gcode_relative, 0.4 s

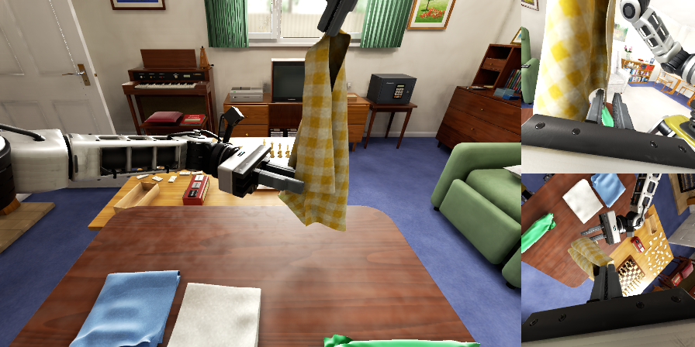R 476 -87 1301, 23 31 -92, 42 82 38, 2. L 454 -62 1079, -42 -91 -5, -91 42 0, 17. Base. Head 0 31. Camera 130 0 1294, 85 0 -52, 0 -100 0

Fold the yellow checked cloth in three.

T1 G91 G1 X0.0 Y0.0 Z0.0 A0.0 B0.0 C0.0 S3.3
T2 G91 G1 X0.0 Y0.0 Z0.0 A0.0 B0.0 C0.0 S10.6
